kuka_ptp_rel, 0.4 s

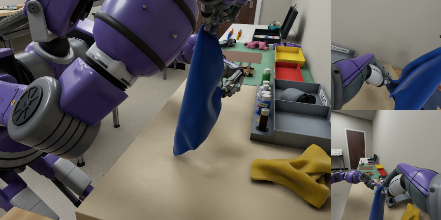R joints 130 25 -48 76 114 -77 11, 520 22 363, -29 54 -79, 55 77 32, 0, tips 14 39 125, 23 52 126, 7 47 125, -10 43 56. L joints 105 70 -66 109 123 -30 35, 546 132 173, -8 -91 -40, -99 10 -5, 0, tips 14 -40 125, 23 -48 125, 5 -48 125, -10 -43 56. Torso joints 301. Base. Camera 629 -566 455, -30 84 -45, 94 34 0

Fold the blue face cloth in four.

R: PTP_REL {A1 0.43, A2 0.34, A3 0.34, A4 -2.83, A5 -0.87, A6 -4.04, A7 -8.50}
R: GRIP(0.4)
L: PTP_REL {A1 9.66, A2 -2.00, A3 -1.33, A4 -1.57, A5 -12.09, A6 -10.55, A7 7.29}
